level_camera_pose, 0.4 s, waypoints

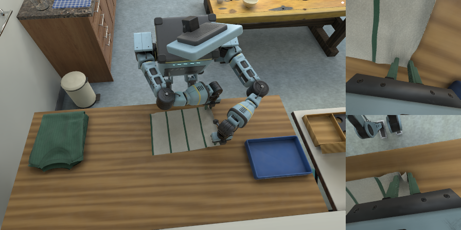R 248 1159 713, -3 100 0, 98 3 17, 24. L 284 1158 458, -2 100 0, 99 2 16, 24. Base. Camera 1172, 1 87 49, 100 -1 0
R562790428497600500598503517024 L571790364498600500599502516024 B500500500

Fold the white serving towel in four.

R560790428498600501599502517016 L570790364498600500599502517014
